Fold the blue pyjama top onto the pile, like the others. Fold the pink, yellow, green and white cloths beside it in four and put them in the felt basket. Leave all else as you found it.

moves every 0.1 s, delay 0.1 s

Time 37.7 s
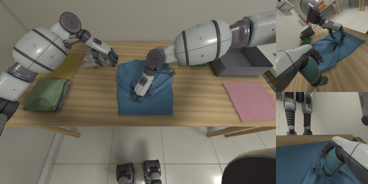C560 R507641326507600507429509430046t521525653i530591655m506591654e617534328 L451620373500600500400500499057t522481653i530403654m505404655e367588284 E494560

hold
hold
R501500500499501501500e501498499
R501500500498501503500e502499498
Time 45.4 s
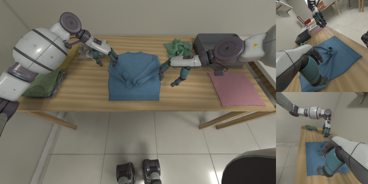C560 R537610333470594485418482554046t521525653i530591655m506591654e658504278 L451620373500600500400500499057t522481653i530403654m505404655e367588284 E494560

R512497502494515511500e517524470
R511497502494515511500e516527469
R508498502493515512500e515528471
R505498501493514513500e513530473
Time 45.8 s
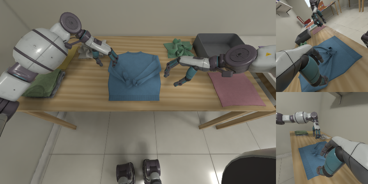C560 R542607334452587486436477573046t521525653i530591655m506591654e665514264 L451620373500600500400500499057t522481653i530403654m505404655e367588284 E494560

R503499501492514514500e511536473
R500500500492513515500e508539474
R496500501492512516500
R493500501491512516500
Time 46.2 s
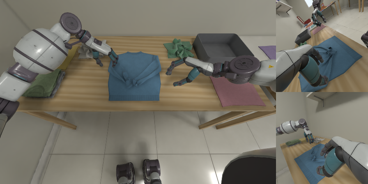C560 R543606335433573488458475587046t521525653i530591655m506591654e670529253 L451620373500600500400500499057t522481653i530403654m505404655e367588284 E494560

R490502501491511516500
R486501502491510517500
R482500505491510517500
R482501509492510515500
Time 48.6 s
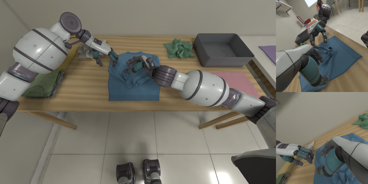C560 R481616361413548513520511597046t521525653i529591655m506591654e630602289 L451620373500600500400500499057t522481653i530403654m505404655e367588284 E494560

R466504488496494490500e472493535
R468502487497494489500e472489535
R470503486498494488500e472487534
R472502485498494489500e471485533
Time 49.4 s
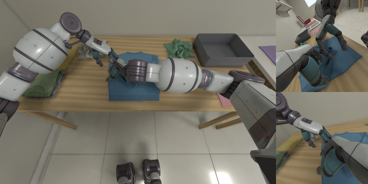C560 R457620348431572496508513599046t521525653i529591655m506591654e606593317 L451620373500600500400500499057t522481653i530403654m505404655e367588284 E494560

R483501484500494489500e473479525
R486502484500494489500e475478523
R489502485500494488500e475477521
R491502487501495488500e475477520
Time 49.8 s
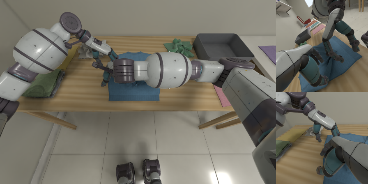C560 R450621341444583491502513599046t521525653i529591655m506591654e595585327 L451620373500600500400500499057t522481653i530403654m505404655e367588284 E494560

R494502488502496489500e477477518
R496502489502496489500e478477516
R497501491502496489500e478477515
R498502492502496489500e479478513
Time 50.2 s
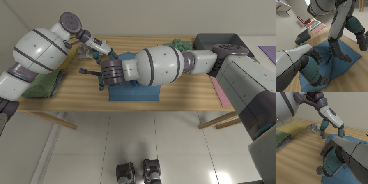C560 R448623335459591490498510599046t521525653i529591655m506591654e585576335 L451620373500600500400500499057t522481653i530403654m505404655e367588284 E494560

R500502493502496489500e480480511
R501501494502497490500e481478510
R502501495502498491500e483480509
R502500495503498491500e482482508
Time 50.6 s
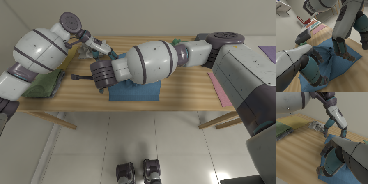C560 R449624332474596492494507600046t521525653i529591655m506591654e576567340 L451620373500600500400500499057t522481653i530403654m505404655e367588284 E494560

R503500496503498491500e484481508
R504500497502498492500e486483506
R504500498502498493500e489484505
R504500499502498493500e489487504
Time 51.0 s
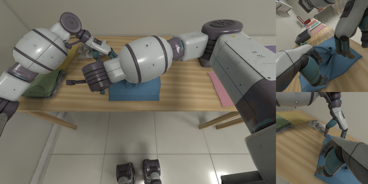C560 R451624331486599495492504600046t521525653i529591655m506591654e570559343 L451620373500600500400500499057t522481653i530403654m505404655e367588284 E494560

R503499499502499494500e489488503
R503500499502499495500
R502499500502499496500e492490502
R502500499501499496500
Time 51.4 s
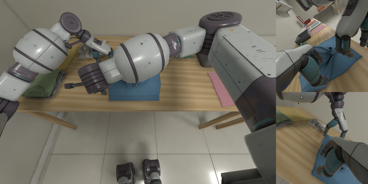C560 R453624331495600498490501599046t521525653i529591655m506591654e566555344 L451620373500600500400500499057t522481653i530403654m505404655e367588284 E494560

R502500500501500497500
R502500500501500497500
hold
Re498495501
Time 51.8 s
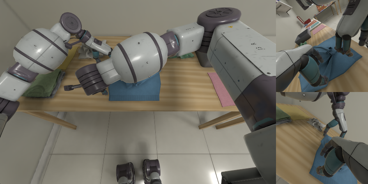C560 R454624331499600500489500599046t521525653i529591655m506591654e564552345 L451620373500600500400500499057t522481653i530403654m505404655e367588284 E494560

hold
hold
hold
Li500499501
Lt500507501i498490502m501512494
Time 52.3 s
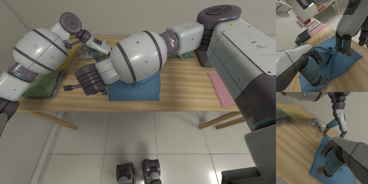C560 R454624331500600500489500599046t521525653i529591655m506591654e563551345 L451620373500600500400500499057t522481653i530403654m505404655e367588284 E494560

Lt500518502i495481502m501528476
Lt500526500i493472498m502537454
Lt501521499i494481498m502529452
Lt500516497i496487497m502512465
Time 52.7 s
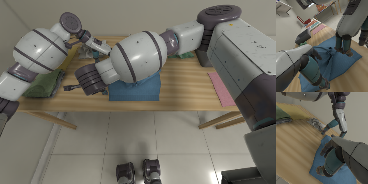C560 R454624331500600500489500599046t521525653i529591655m506591654e563551345 L451620373500600500400500499072t522502654i524379655m507439620e367588284 E494560

Lm501504483
Li499497499m500501493
Lm500500497
Lm500500498
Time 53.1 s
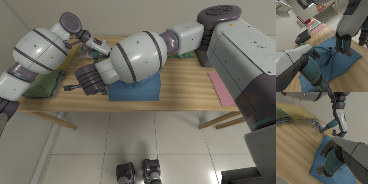C560 R454624331500600500489500599046t521525653i529591655m506591654e563551345 L451620373500600500400500499084t521513652i522371653m508446594e367588284 E494560

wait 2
Rt500499500i500502500m500499500
Rt500491502i499512502m500490496
Rt500478501i496525501m501474475
Rt500469499i493529499m502466452
Rt501475498i493526496m502476447
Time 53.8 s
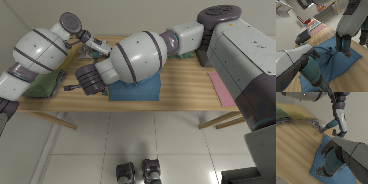C560 R454624331500600500489500599055t521516655i528603657m506579647e563551345 L451620373500600500400500499085t521513652i522370653m508446593e367588284 E494560

Rt500481497
Rm501497488
Rm501499496
hold
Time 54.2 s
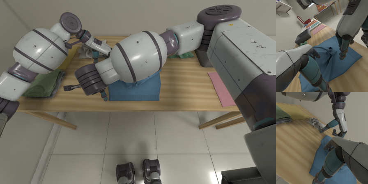C560 R454624331500600500489500599084t521487652i521629653m508554595e563551345 L451620373500600500400500499085t521513652i522370653m508446593e367588284 E494560

Rt500507501i500497501 L500501502500498500500t500492501i500503501
R500501500t500511502i500494502 L500502505500495500500t500488501i500507502
R500502500t500512501i500491502 L499503508500491500500t500486501i500510502
R500503501t500511500i500489501 L498503512500488500500t500488500i500510501
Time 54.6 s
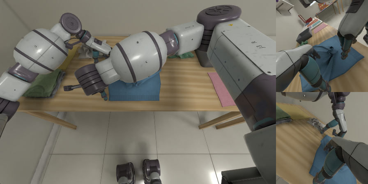C560 R454624331500600500489500599074t521495653i521625654m509554594e563551345 L451621375500600500400500494073t522504653i522375654m508446593e367589284 E494560

R500504501t500510500i500489500 L498504515500486500500t500489500i500510500
R500504500t500510499i500491499 L499505516501485500500t500489500i500509500
R500504500500501500500t500510500i500491500 L499506515501484500500t500489500i500510500
R500503501t500511500i500491500 L498505515501484500500t500489500i500510500
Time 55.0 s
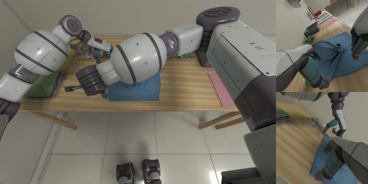C560 R454626331500600500489500599054t521508653i522611655m509554594e563552345 L450623381500600500404500473052t522490653i522388655m508446593e367590284 E494560

R500503501t500511500i500490500 L498505515501485500500t500489500i500511500
R500504501t500510500i500489500 L499505515501485500500t500491500i500510500
R500504500t500509500i500489500 L499505515500484500500t500492500i500511500
R500503500t500498500i500498500 L499505515500484500500t500499500i500510500
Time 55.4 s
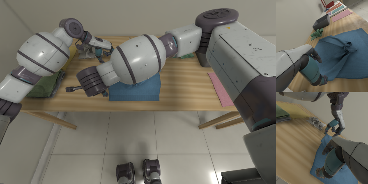C560 R454627331500600500490500599036t521520653i522598655m509554594e563553345 L449625388500600500412500452034t522478653i522402655m508446593e368591283 E494560

R500503500500501500500t501505499i501493499m500500498 L499505515501485500500t500499500i500505500
R500504501t500499500i500498500m500500499 L499506515501485501500i500503500
R499504501t500503500i500495500 L499505515501485501500t500491499i501510498m500500498
R500504500i500499500 L499505515501484500500t500499500i500501500m500499500
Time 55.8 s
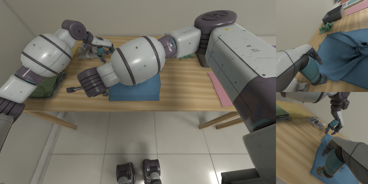C560 R454629332500600500491500600030t522522653i522592655m509554592e563554344 L448627394500600499426500433028t522476653i522409655m508446593e369592284 E494560

R500504500t501512498i502488498m500500498 L498505515501484500500t500497500i500503500e503502502
R500503500t500501500i500499500m500500501 L498505515501485500500t500503501i500496501m500500502e504501504
R500503500t500501500i499500500 L499504515501485501500i500498500m500500501
R500504501500501500500i499505501 L499505515501484501500
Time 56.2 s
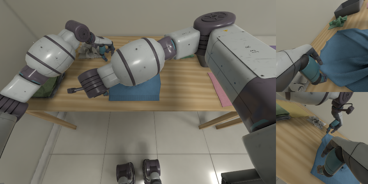C560 R454630331500600500491500600022t522528652i523586654m509554592e563555344 L448629401501600500443500418025t521473653i522411655m509446593e371593285 E494560

R500504501 L499505515501484500500
R500503501 L499505516501485500500
R499503500e498500500 L499505515500485501500
R499504500e499498501 L499505515500485501500
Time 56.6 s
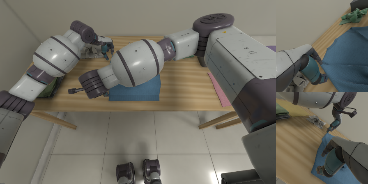C560 R454632332500600500492500600025t522526653i522590655m509554593e562557344 L447631407501600500463500407027t521475654i522410655m509445593e375595288 E494560

R500504501 L498505515501484501500
R500503501500501500500 L499505515501484501500
R500503500 L499504514501486501500
R500503500 L499503511500490501500
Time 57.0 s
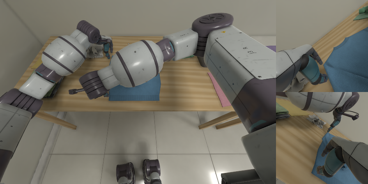C560 R453633332500600500492500600025t522526653i522590655m509554593e562556344 L446633414500600500485500401027t521475654i522410655m509445593e380597291 E494560

L500502507500494500500
L500501503501497500500
L500500500
hold
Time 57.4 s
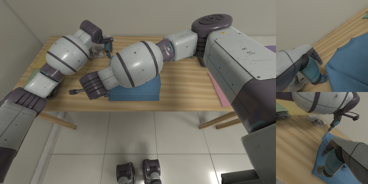C560 R453634332500600500493500600025t522526653i522590655m509554593e562557344 L446634416500600500494500400027t521475654i522410655m509445593e384598293 E494560

hold
R500503501 L501503500
R500506501 L501506499
R501509501 L502509499
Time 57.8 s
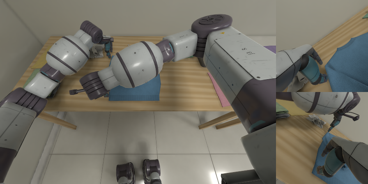C560 R453635332500600500493500600025t522526653i522590655m509554593e562557344 L446634416500600501493501400027t521475654i522410655m509445593e383598293 E494560

R501510501 L502510499
R501512502 L502512499
R500512502 L501512499
R500512501e500504499 L501513500
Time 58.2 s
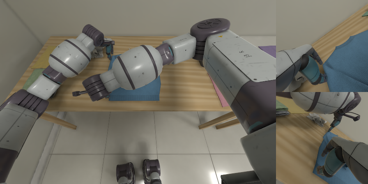C560 R454639333500600500492500600025t522526653i522590655m509554593e562560343 L447639416500600501493501400027t521475654i522410655m509445593e384600292 E494560

R500512500e499503499 L501512500
R500512500e500505499 L501512500
R500512500e500507499 L500512500
R500510500 L499510500
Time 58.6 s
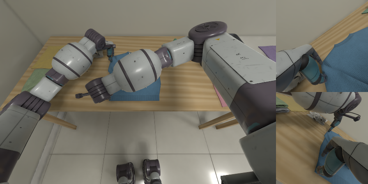C560 R454645333500600500493500600025t522526653i522590655m509554593e562562343 L447644416500600501493501400027t521475654i522410655m509445593e385602291 E494560

R500507500 L499507500
L500505499
Lt500499499
R500503501t500499501
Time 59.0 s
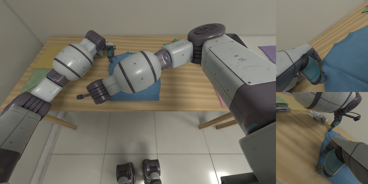C560 R454646333500600500492500600025t521527653i522590655m509554593e562564343 L447645416500600500493500400026t521474654i522410655m509445593e386603291 E494560

hold
Ri500501500
Rt500501500i500499500 Li500502500
R500503502t500505500i500495500 L500504499t500497500i500505500
R500503503 L499504498
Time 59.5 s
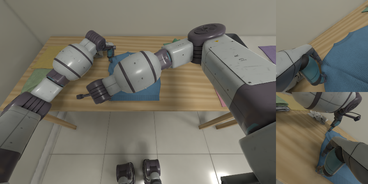C560 R453646333500600500492500600025t521527653i522590655m509554593e562564343 L447646416500600500493500400026t521474653i522410655m509445593e386603291 E494560

R501503504i500495500 L499504497t500497501i500505500
R501503505t501505500i501495500 L499504497t500497501i500505500
R500503505t501505500i501495500 L499504497t500497501i500505500
R500503505t500505500i500495500 L499504497t500496500i500505500
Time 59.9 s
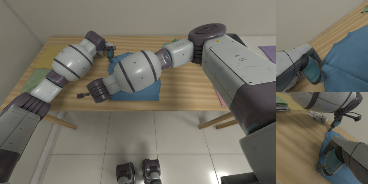C560 R454646334500600499492501600019t521529653i523584655m509554593e562564343 L447646415500600500493501400019t521470653i523415655m509445593e385603290 E494560

R500503505t500506500i500495500 L499505496t500496500i501505500
R500503505t500506500i500495500 L499505496t500496500i501506500e496499498
R500503504t501506500i501495500 L499504497t500497500i501506500
R500503504t501507499i501495500 L500504497t500498500i501506500
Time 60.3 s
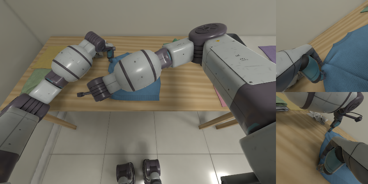C560 R453646336500600499492501600012t521534654i523578655m509554593e562564343 L447646413500600500493500400010t521464653i523421655m509445593e384603290 E494560

R500503505t501507499i501495500 L500504497t500497500i501506500
R500503505t500507500i500495500 L499504497i500506500
R500503505t500505500i500495500 L499504497t500498501i500506500
R500503504t500505500i500495500 L499504496t500498501i500507500
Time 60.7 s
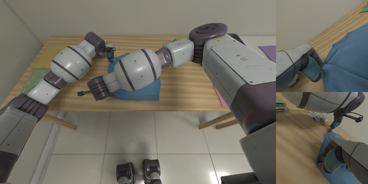C560 R453646337500600500492500600003t521540653i524572655m509554593e563563343 L447646412500600501493501400003t521460653i524427656m509445593e383603289 E494560

R500503504t501506500i501494500 L499504496t500498501i501508499
R500503505t501506500i501494500 L499504497t500497500i501509498
Rt501506500i501494499 L499505498t500496500
Rt501507499i501494498 Lt500495500i500503499
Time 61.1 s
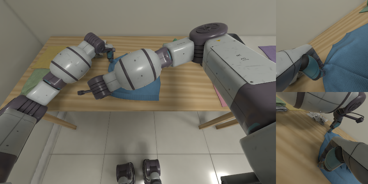C560 R453646338500600500492500600000t521544654i525567656m509554593e563563343 L447645411500600501493501400000t521456653i525433656m509445593e382603288 E494560

Rt501513496i502488496m500500498 Lt501494498i502509497m500500499
Rt503525491i504478491m500499496 Lt502484494i504521492m500500496
Rt504534486i506470486 L499505500t503474490i506531487
Rm500500496 Lt503470488i505532485m500500496
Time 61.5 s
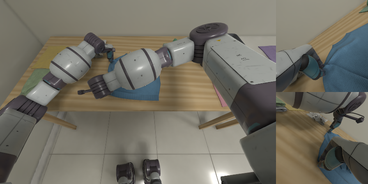C560 R453646339500600500492500600000t521545654i525563655m509554591e563563343 L447645411500600501493501400000t522457653i526435655m509445592e382604288 E494560

Rt505533487m500500496 Lm500500496
Ri505476488m500500496 Li505530485m500500496
Rm500500496 Lm500500496
Rm500500496 Lm500500496
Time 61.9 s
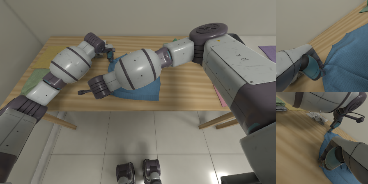C560 R453646338500600500492500600000t516549653i526558653m509553586e563563343 L447646410500600501493501400000t521456653i525436655m509445586e382603287 E494560

Rm500500496 Lm500500496
Rm500500496 Lm500500496
Rm500501497 Lm500500497
Lm500499497
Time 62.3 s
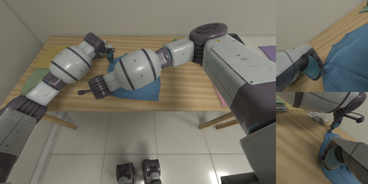C560 R453646338500600500492500600000t515549653i526558653m509554581e563563343 L447646410500600501493501400000t521455653i525435655m509445581e382604287 E494560

Rm500502498
hold
L499503500
R501498501500500501500e502496501 L499499500500500501500
R501494501500500502500e505494501 L500494500500499503500
